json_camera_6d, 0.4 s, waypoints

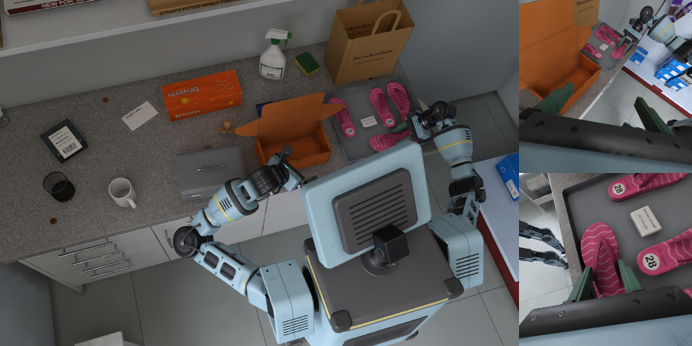R 543 -142 1832, -60 40 69, -16 -91 38, 46. L 129 -20 1479, 55 -20 81, 69 66 -30, 110. Base. Camera 1638, 4 -40 -92
{"right": {"position": [0.543, -0.142, 1.832], "rotation": [-0.782, -0.123, -0.611, -0.158, -0.909, 0.385], "gripper": 0.046}, "left": {"position": [0.129, -0.020, 1.479], "rotation": [0.471, -0.725, -0.503, 0.688, 0.659, -0.305], "gripper": 0.110}, "base": [0.000, 0.000, 0.000]}

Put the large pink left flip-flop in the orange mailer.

{"right": {"position": [0.543, -0.144, 1.826], "rotation": [-0.782, -0.122, -0.612, -0.158, -0.910, 0.384], "gripper": 0.041}, "left": {"position": [0.129, -0.020, 1.479], "rotation": [0.471, -0.725, -0.503, 0.688, 0.659, -0.304], "gripper": 0.110}, "base": [0.000, 0.000, 0.000]}
